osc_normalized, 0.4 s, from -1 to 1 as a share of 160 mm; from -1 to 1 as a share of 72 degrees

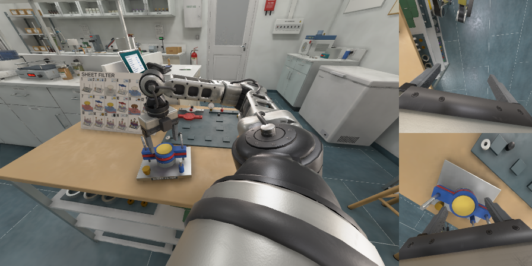R 364 -340 903, 2 0 -100, -31 -95 0, 86. L 407 224 1171, 0 0 -100, 0 100 0, 110. Base. Head -62 36. Camera 81 -77 1213, 38 -71 -59, -88 -47 0

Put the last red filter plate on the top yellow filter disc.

[0.161, -0.519, 0.004, -0.023, -0.064, -0.032, -0.57, 0.000, 0.000, 0.000, 0.000, 0.000, 0.000, -1.00, 0.000, 0.000, 0.000, 0.000, 0.000]
